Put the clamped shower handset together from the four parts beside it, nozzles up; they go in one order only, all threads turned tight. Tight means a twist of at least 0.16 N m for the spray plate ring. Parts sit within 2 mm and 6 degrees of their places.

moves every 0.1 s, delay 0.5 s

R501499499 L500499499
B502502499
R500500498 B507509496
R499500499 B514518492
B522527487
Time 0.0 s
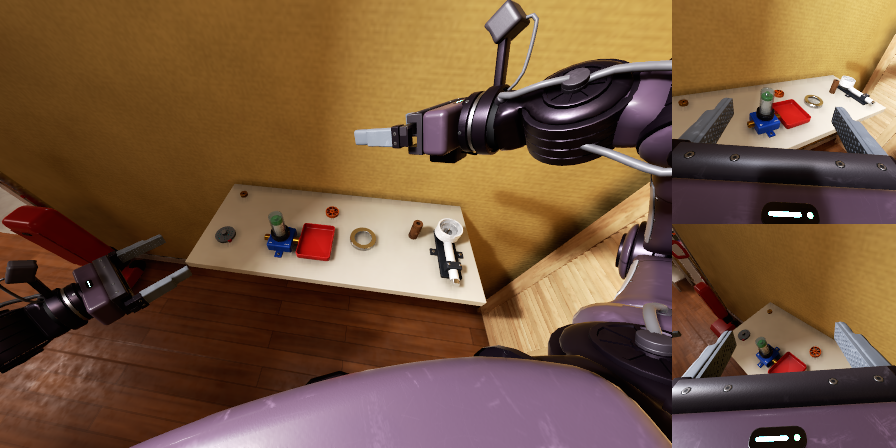C552 R519547337439541568577510563110e614568288 L421596308565517574576492435110e405610193

B528534484
B533541481
B537545479
B540548477
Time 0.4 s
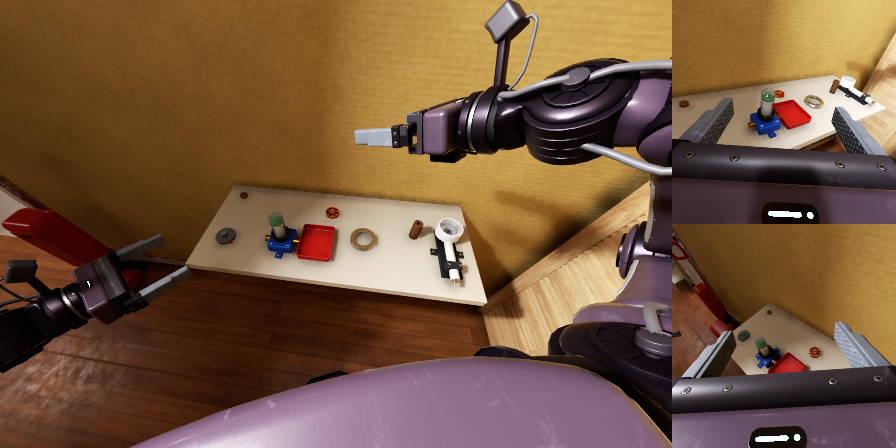C552 R519547338439541568577510563110e614568289 L421596309565517574576493435110e405610193

B541550477
B541550476
B540549477
B538546478
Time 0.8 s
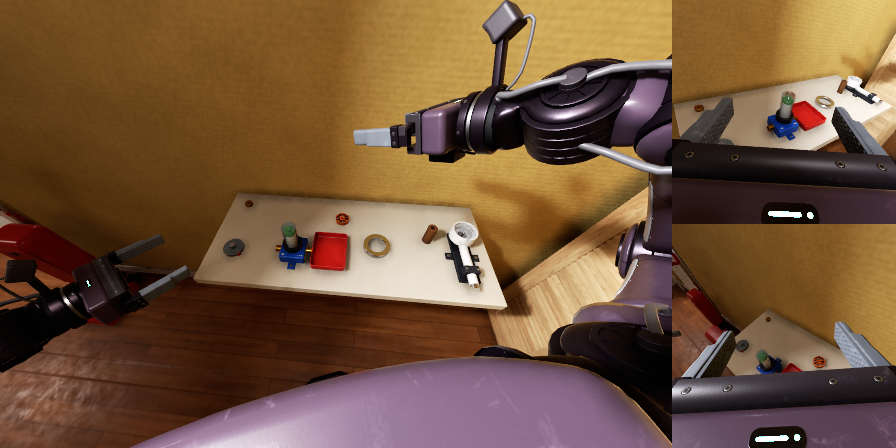C552 R519548338439541568577510563110e616567288 L421596309565517574576492435110e408610192

L502499498 B534541481
B529535483
B523528487
B516520490
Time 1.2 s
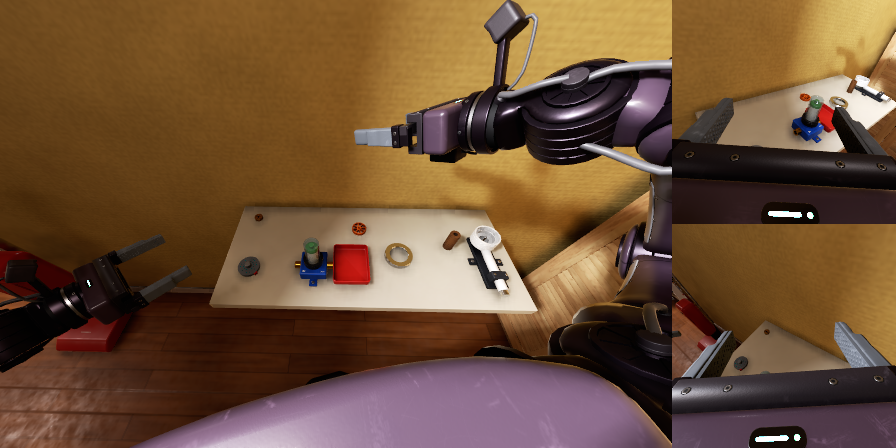C552 R519547338439541568577510563110e617568288 L421596309565517574576492435110e409610191

B509512495
hold
hold
hold
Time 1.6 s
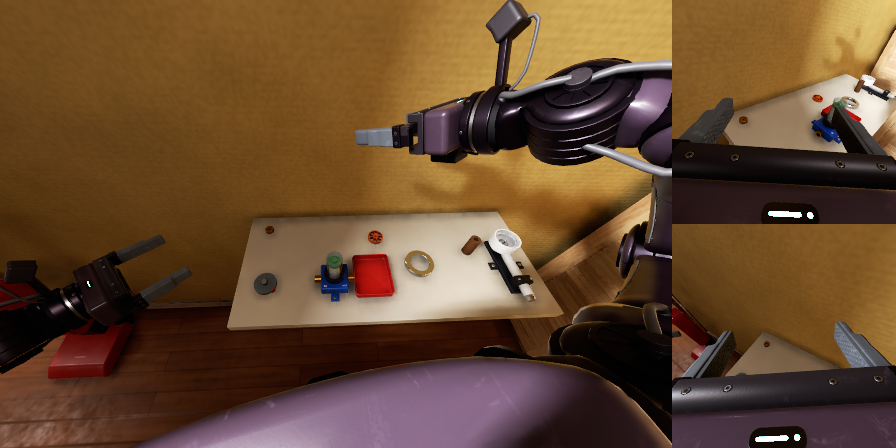C552 R519547337439541568577509563110e617567287 L422596308565516574576492435110e409610191

hold
hold
hold
hold
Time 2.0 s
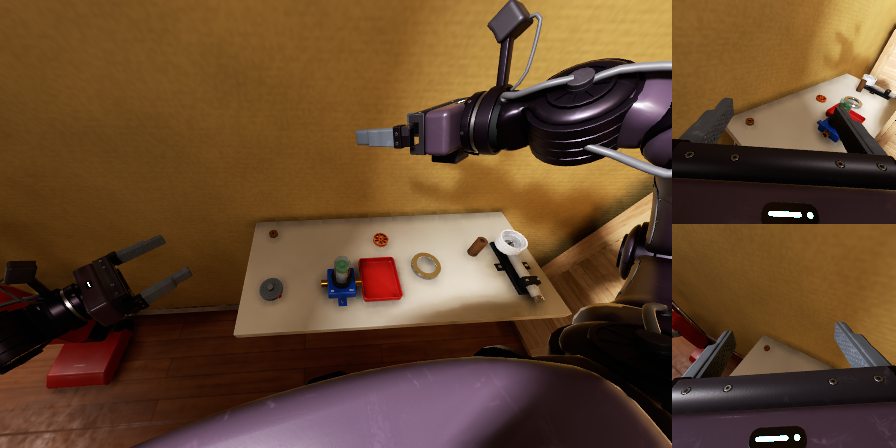C552 R519547337439541568577509563110e615568287 L422596308565517574576492435110e406610193

hold
hold
hold
R493509502499500499460e502499500
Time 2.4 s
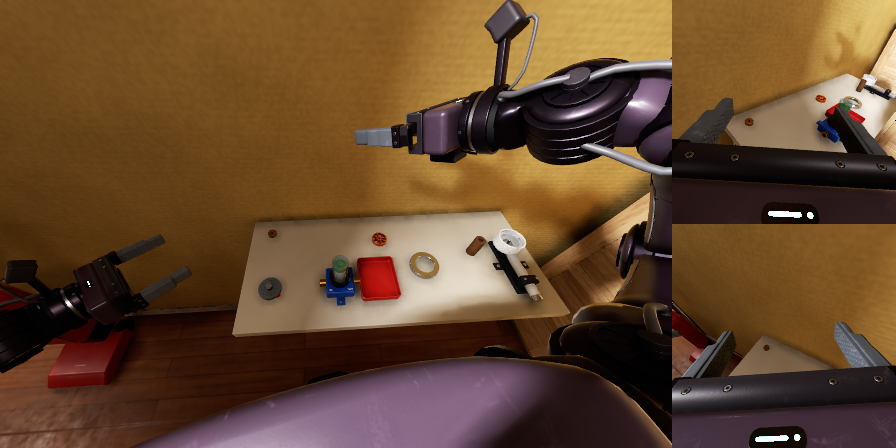C552 R519547337439541568577510563110e614567288 L421596308565517574576492435110e405610193

R485519505498499498460e503495499
R481526507498499497460e500493502
R478530508497499497500e495497509
R473536509496498497460e488499515
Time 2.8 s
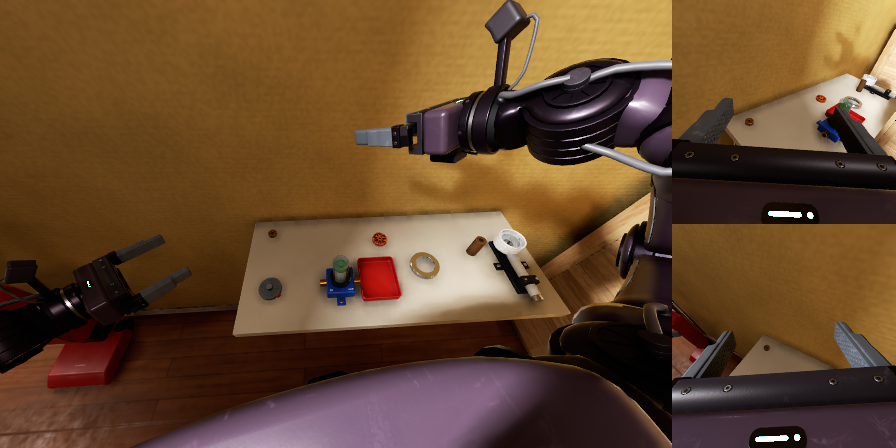C552 R519547337439541568577510563110e614567288 L421596308565517574576492435110e405610193

R470541511496498496473e483505520
R469543512496498495500
R468543512496498495500
R468543511496498495500
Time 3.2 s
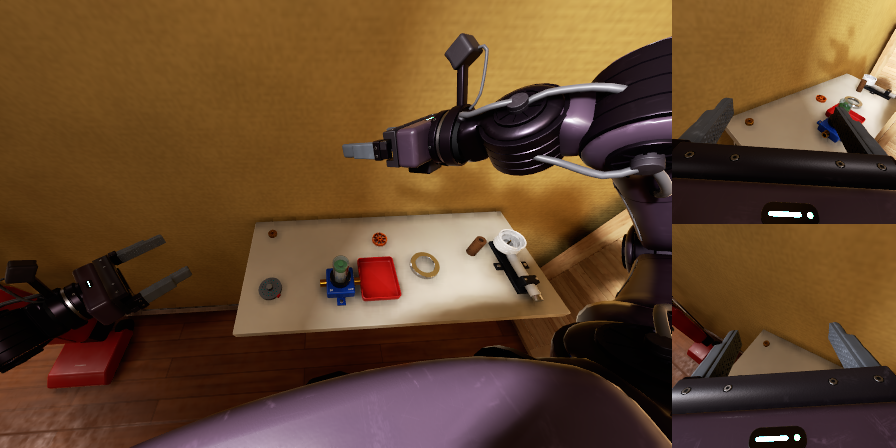C552 R512557340440545566576509564090e615565288 L421596308565517574576492435110e405610193

R468543511496498495500
R469543511496498494500
R469543512495498494500
R468542512495498494500
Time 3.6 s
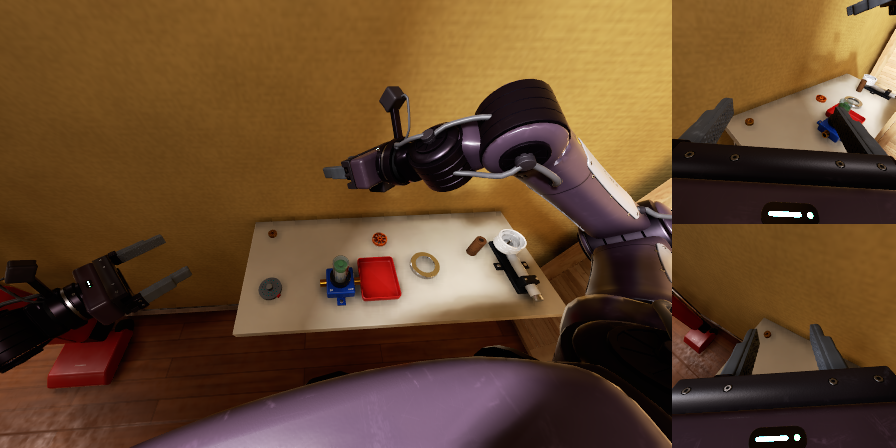C552 R499575346441553561575508566056e607568297 L421596308565517574576492435110e405610193

R468542512495498494500
R468542512495498494500
R468541513495498494500
R468541513495497493500
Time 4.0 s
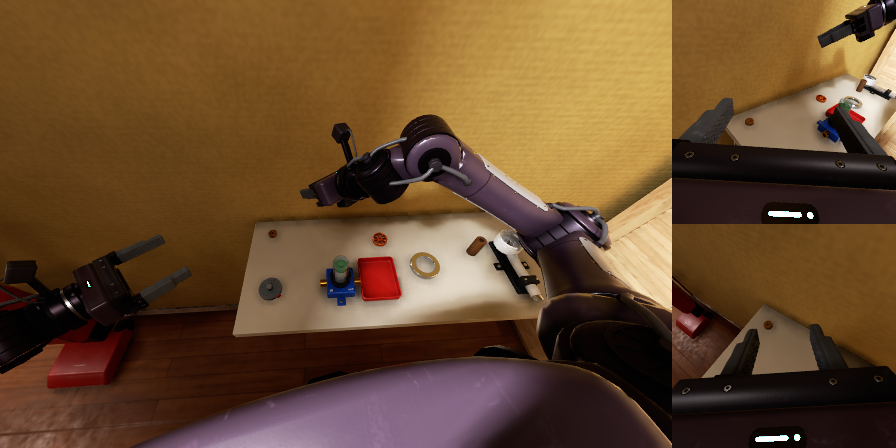C552 R485594351444562555574506567056e594578305 L421596308565517574576492435110e405610193

R469541512495497492500
R468541512494497492500
R468540512494497492500
R469538511494497492500
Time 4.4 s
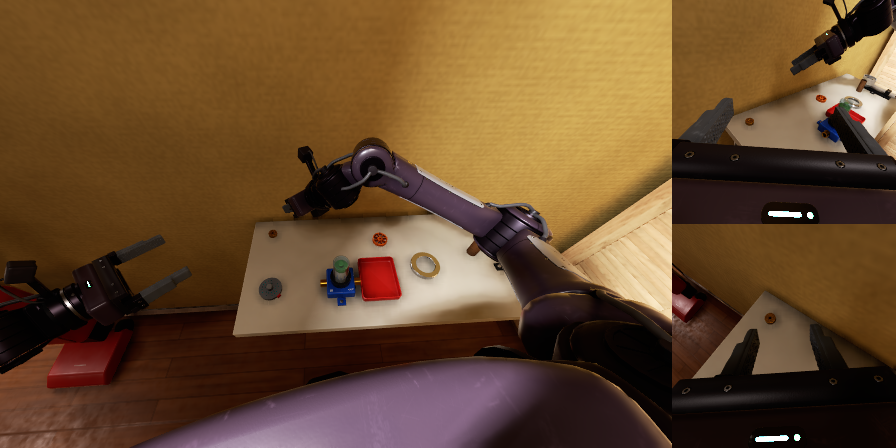C552 R471613357449572548572505569056e579584310 L421596308565517574576492435110e406610193

R471535510495498493500
R478526506497499496500
R487516502499499498500
R495506500
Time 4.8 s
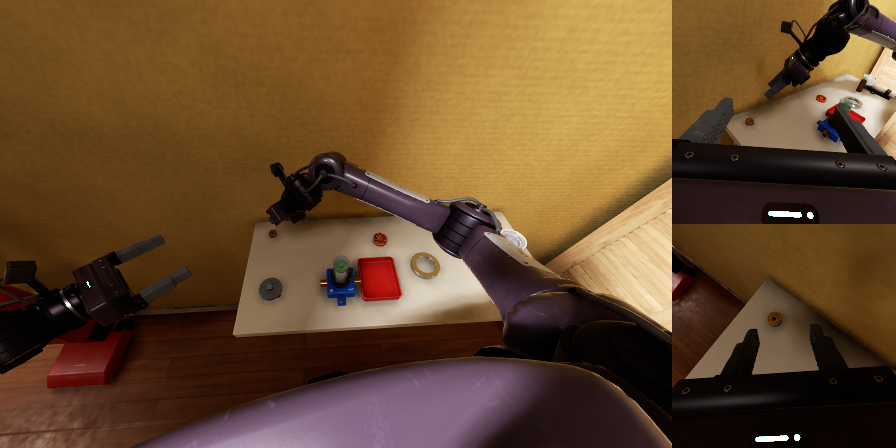C552 R456632363457581539569502572056e561586314 L421596308565517574576492435110e406610193

R500501499
hold
hold
hold
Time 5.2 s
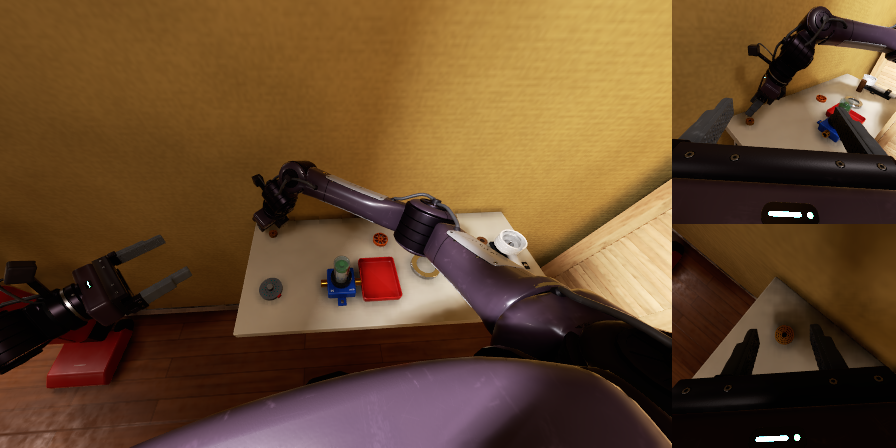C552 R445646367464587533567500574056e542584314 L422596308565517574576492435110e407610193

hold
R501498498
hold
hold
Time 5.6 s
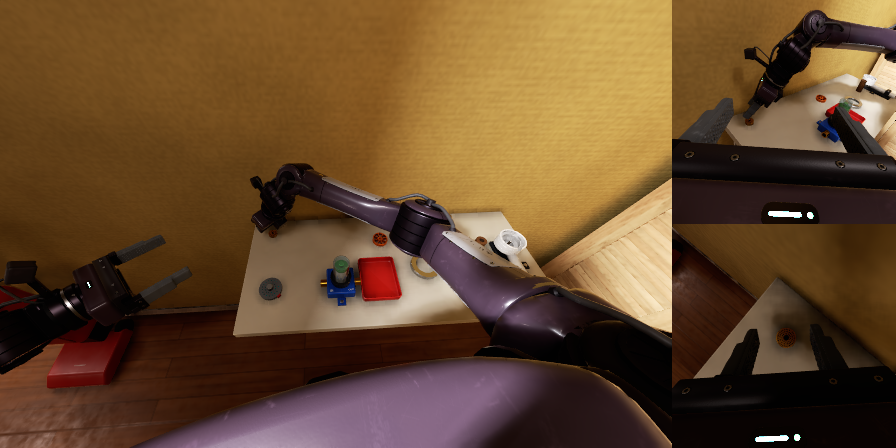C552 R444647367464587533567500574056e539584314 L422596308565517574576492435110e406610193

R502499499
hold
hold
R502505500500500500488
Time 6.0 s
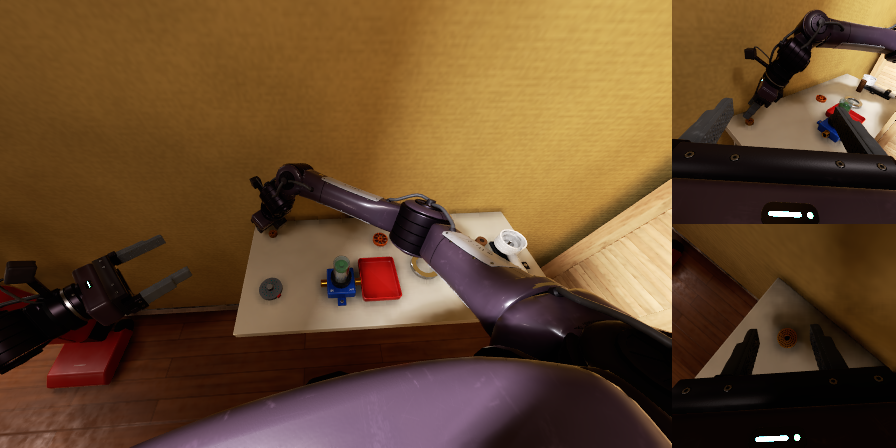C552 R444647367464587533567500574056e539584314 L422596308565517574576492435110e406610193

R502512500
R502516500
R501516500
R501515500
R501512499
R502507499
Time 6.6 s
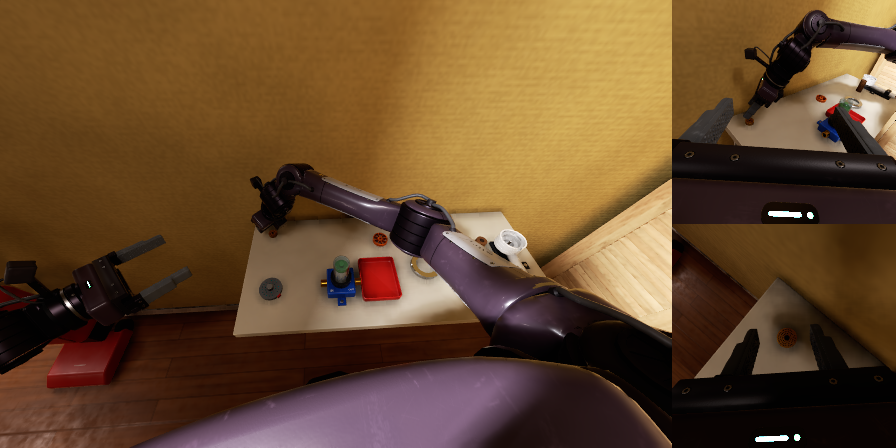C552 R444648367464587533567500574056e539584314 L422596308565517574576492435110e406610193

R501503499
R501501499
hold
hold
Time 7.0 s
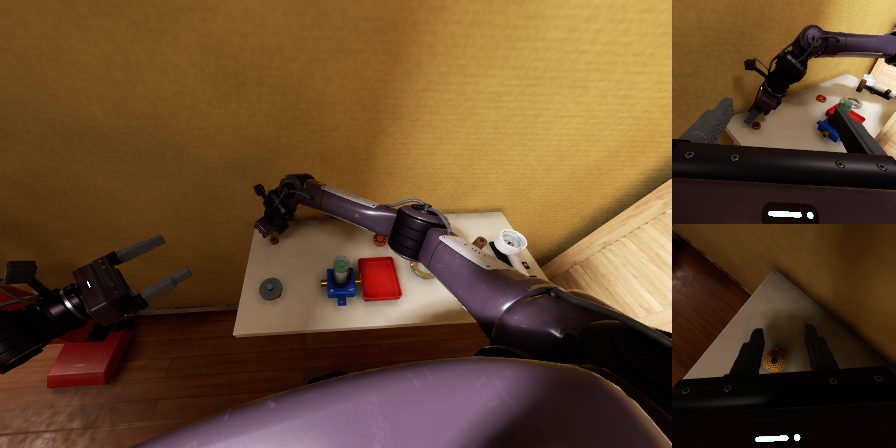C552 R444655368464587533567500574044e538586312 L422596308565517574576492435110e406610193

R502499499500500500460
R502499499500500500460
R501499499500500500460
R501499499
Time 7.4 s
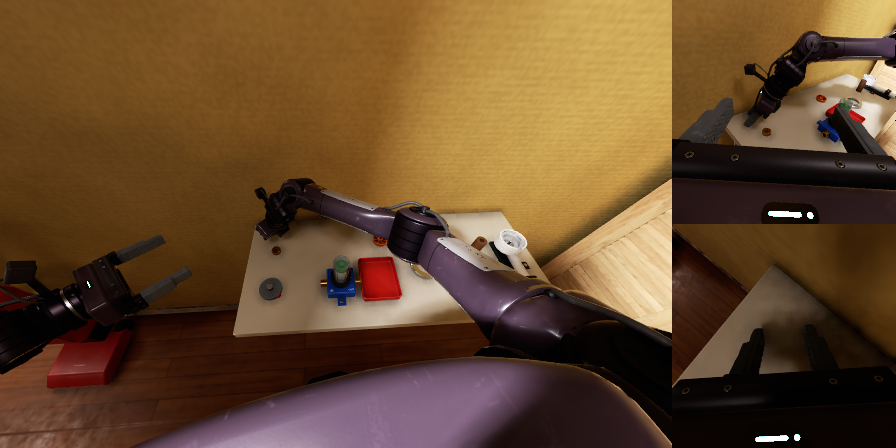C552 R444658368464587533567500574044e538587312 L422596308565517574576492435110e406610193

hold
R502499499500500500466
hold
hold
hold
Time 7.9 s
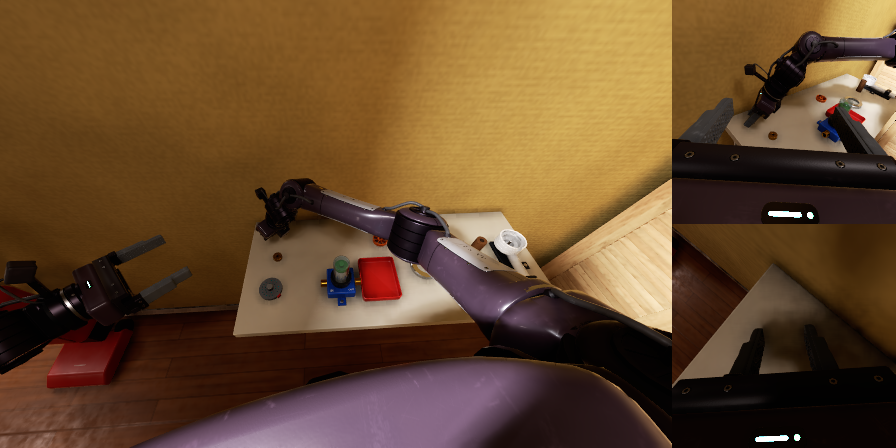C552 R445658368464587533567500574044e538587312 L422596308565517574576492435110e406610193

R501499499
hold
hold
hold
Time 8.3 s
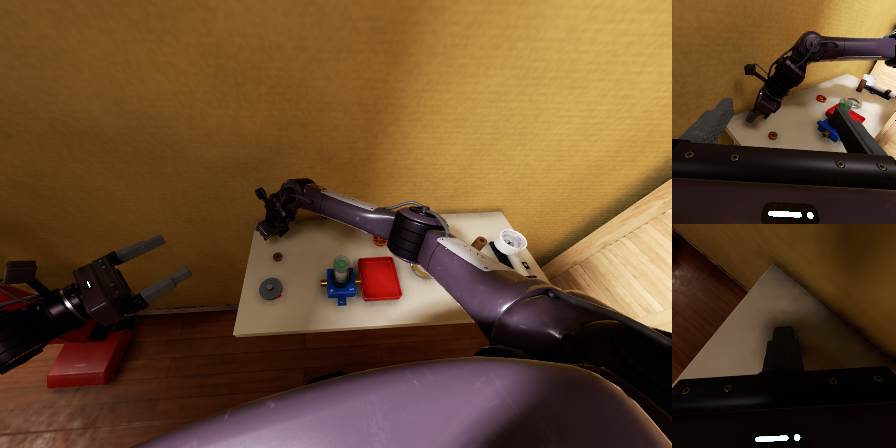C552 R445658368464588533567500574000e538587312 L422596308565517574576492435110e406610193

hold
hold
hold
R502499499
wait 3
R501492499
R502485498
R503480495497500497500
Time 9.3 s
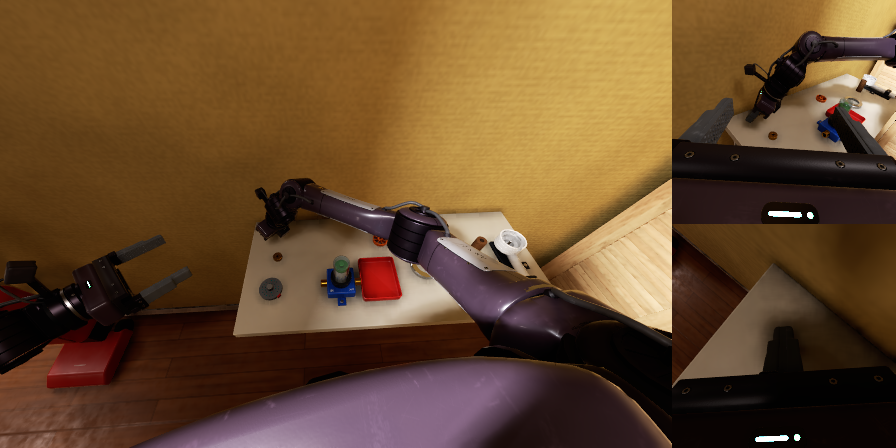C552 R445658368464588533567500574000e538587312 L422596308565517574576492435110e406610193

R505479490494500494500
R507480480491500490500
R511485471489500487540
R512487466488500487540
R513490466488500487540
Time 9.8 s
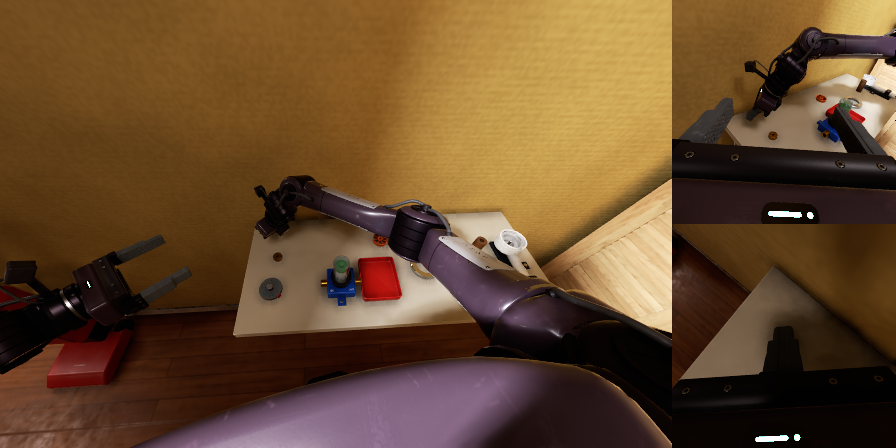C552 R445655367464588533567500574000e539586312 L422596308565517574576492435110e406610193

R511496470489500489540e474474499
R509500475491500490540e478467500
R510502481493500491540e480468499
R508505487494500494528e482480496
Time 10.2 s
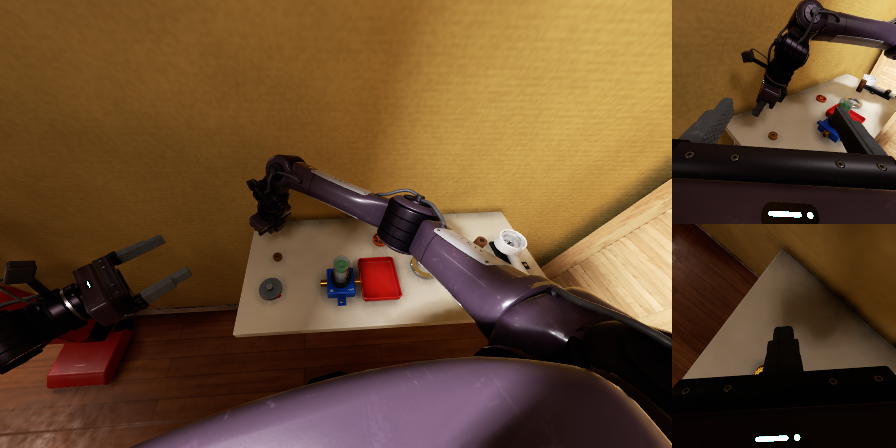C552 R448647360477595521567500574000e532580313 L422596308565517574576492435110e406610193

R505508494496501496500e483492492
R503506496
hold
R502500499
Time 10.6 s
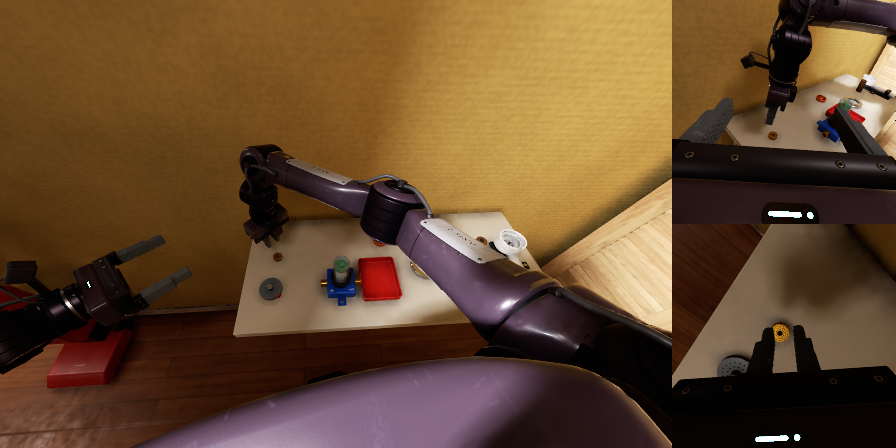C552 R452645347493600506567500574028e523570313 L422596308565517574576492435110e406610193

hold
hold
R501505498500500500488
R501511498
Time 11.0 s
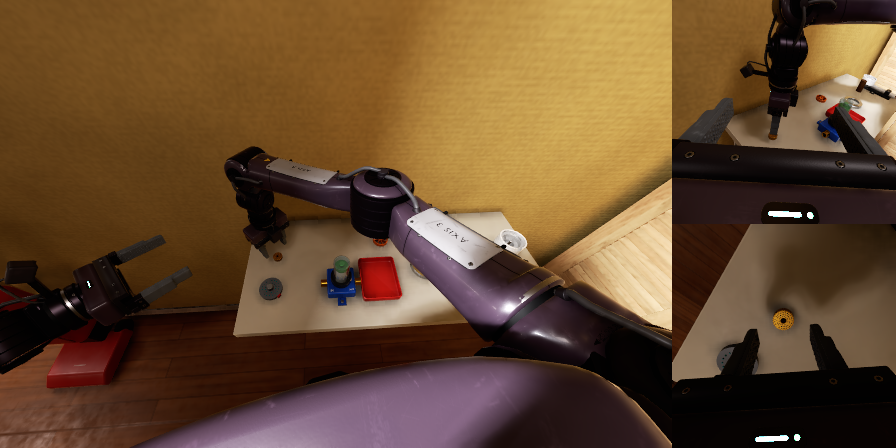C552 R453648344500600500567500574056e518565312 L422596308565517574576492435110e406610193

R502515499
R502516499
R501514498
R501511498
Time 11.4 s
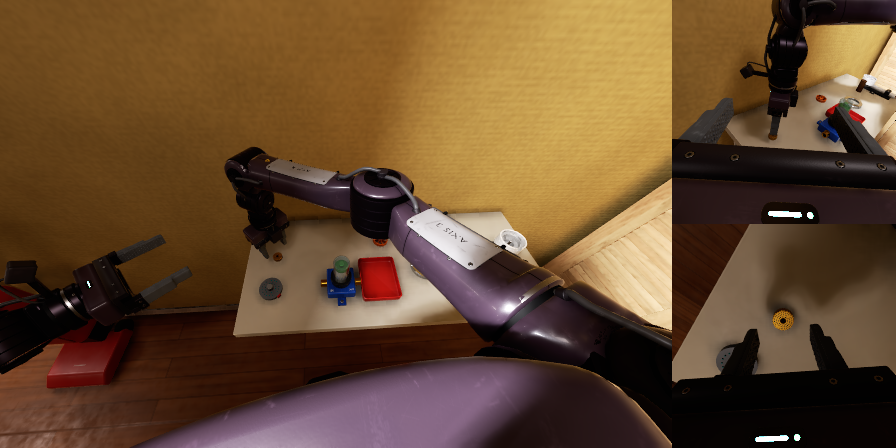C552 R453648344500600500567500574056e518565312 L422596308565517574576492435110e406610193

R502507499
R502504499
hold
hold
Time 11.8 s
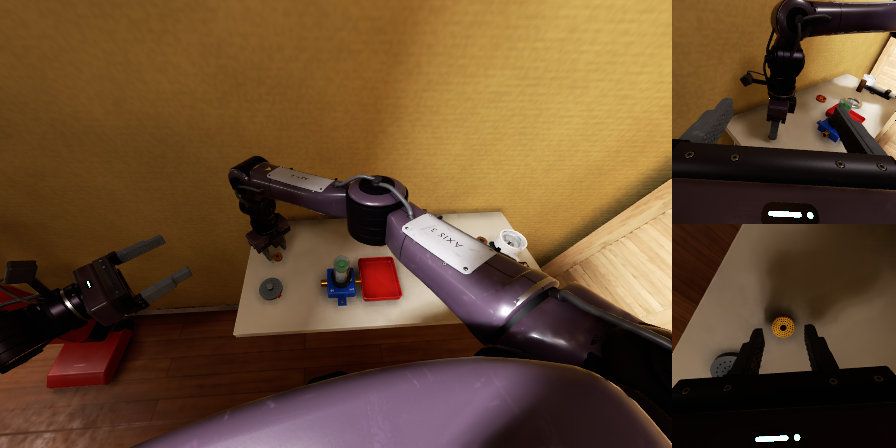C552 R453655344500600500567500574044e516568310 L422596308565517574576492435110e406610193

R502499498500500500460
R502499498500500500460
R501499498500499500460
hold
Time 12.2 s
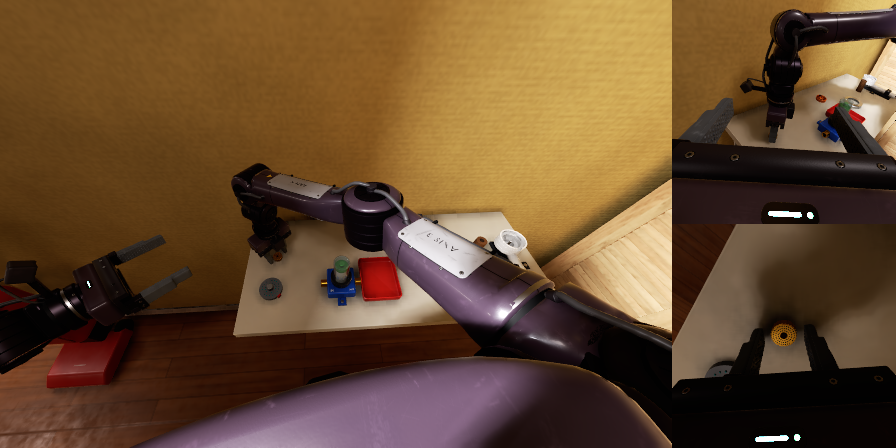C552 R453659344500600500567500574044e515570309 L422596308565517574576492435110e406610193

R502498499500500500468
hold
hold
hold
hold
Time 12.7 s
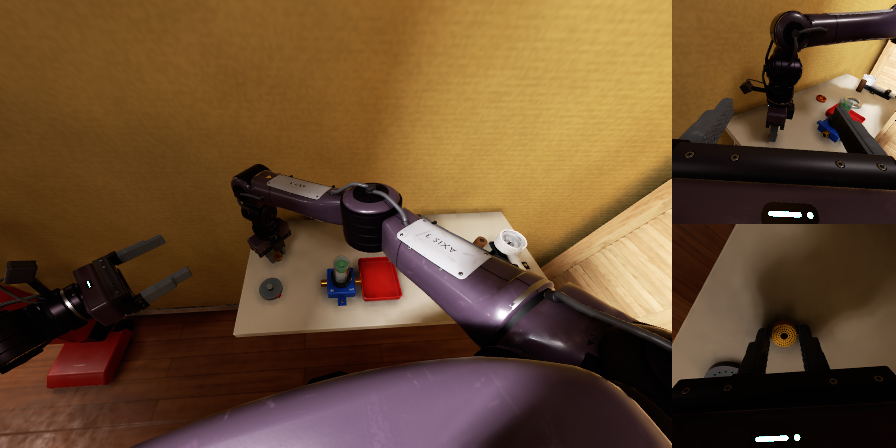C552 R453659344500600500567500574027e514570309 L422596308565517574576492435110e406610193

hold
hold
hold
R503499498
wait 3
R502492498
R503484499501501501500
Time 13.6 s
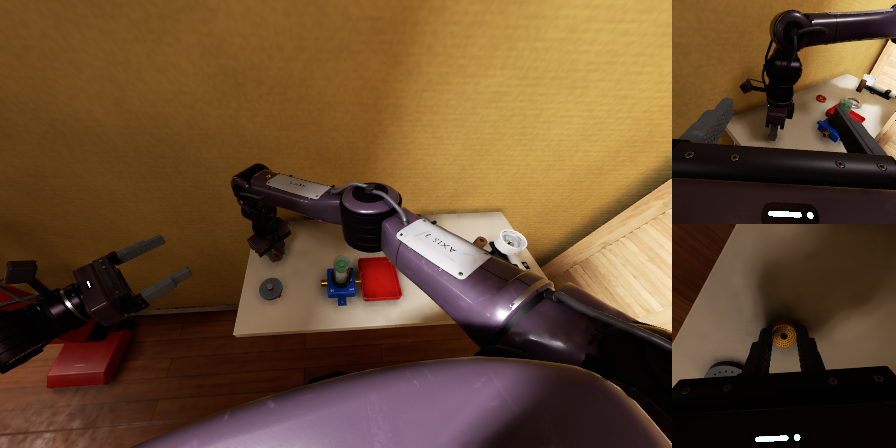C552 R453659344500600500567500574027e514570308 L422596308565517574576492435110e406610193

R509476503504502504500
R517470507506502506500
R525471511509503509500
R530477513512503511500e563494518
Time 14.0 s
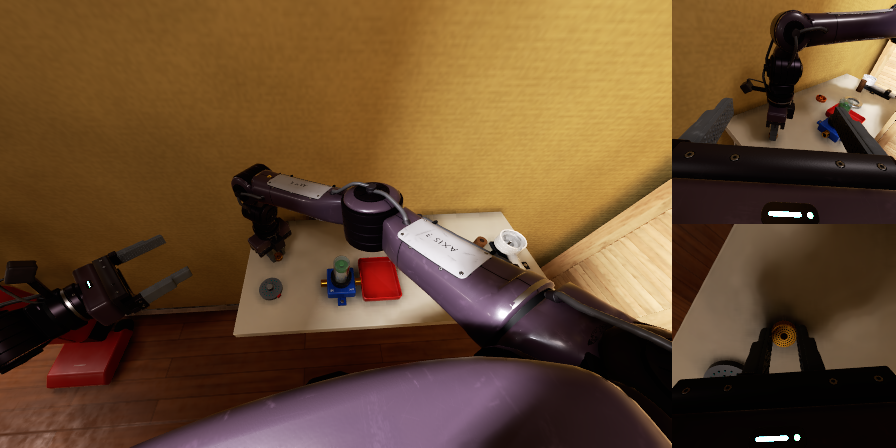C552 R454658344500600499567500574027e515570309 L422596308565517574576492435110e406610193

R535484514513503511500e566494511
R540488515514503510500e565496504
R545492514511504507500
R550494514508504503500
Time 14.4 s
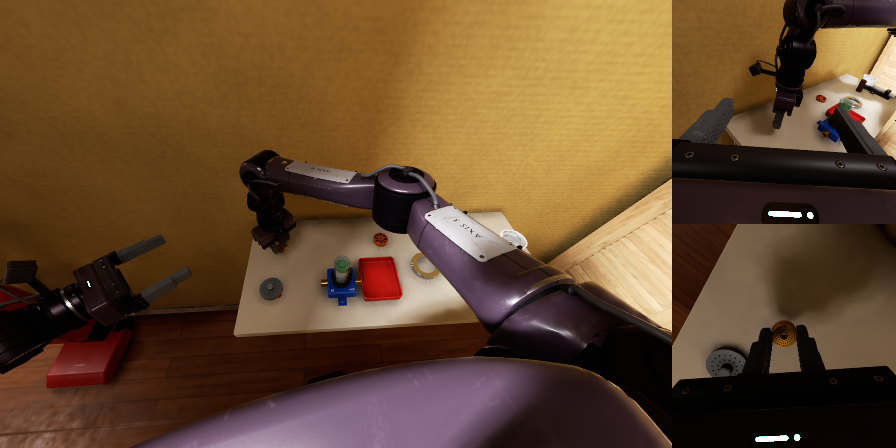C552 R458647346494600507569499572027e528567316 L422596308565517574576492435110e406610193

R552496514504504500500
R554498513502505498500
R554497511502505497500
R554497510502504497500
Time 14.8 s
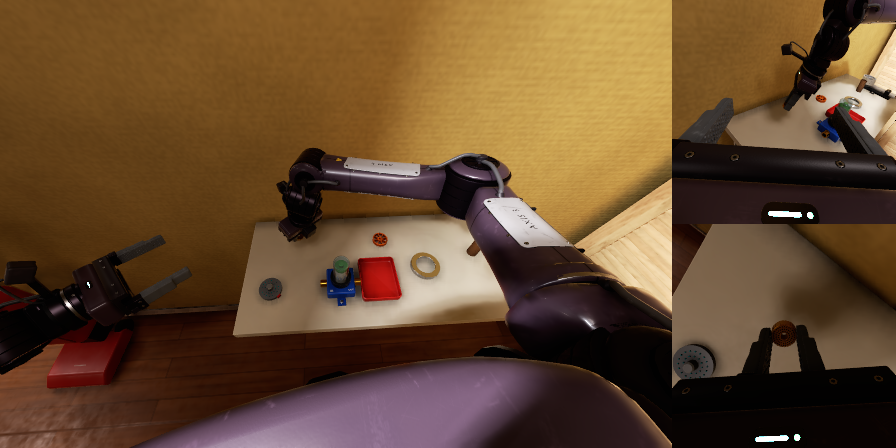C552 R474641353480594528573496568027e557565321 L422596308565517574576492435110e406610193

R555497509501504497500
R556497508501505496500
R555497507501505496500
R554497505500505496500
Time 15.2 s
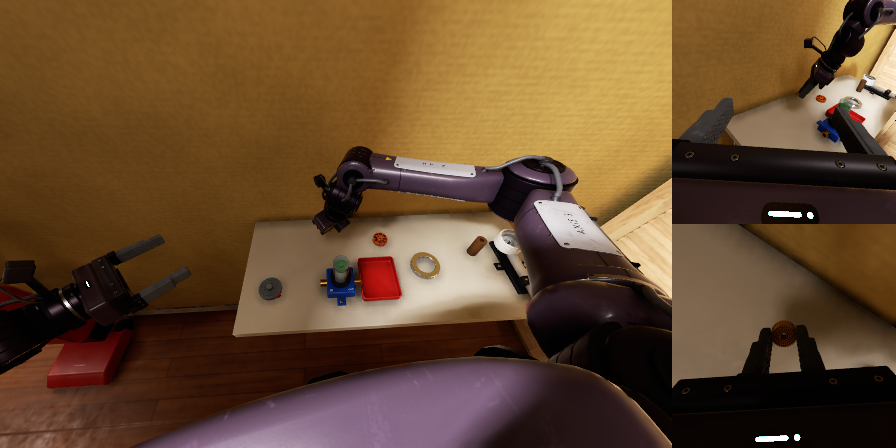C552 R497639359482592535578492562027e578564317 L421596308565517574576492435110e406610193

R555497504500505496500
R555497503501505497500
R555497502501505497500
R555497501500505496500
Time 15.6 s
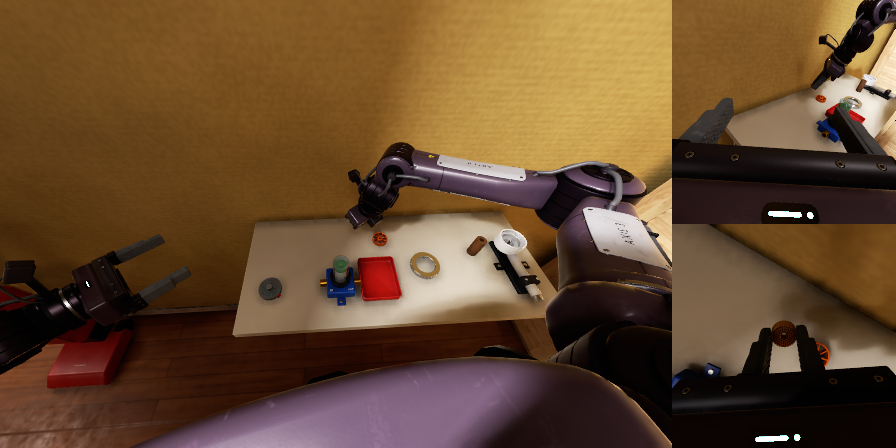C552 R520638363489592538581486557027e594562310 L421596308565517574576492435110e405610193

R555497499500505496500
R555497498500505496500
R555497497500505496500
R555497496499505496500
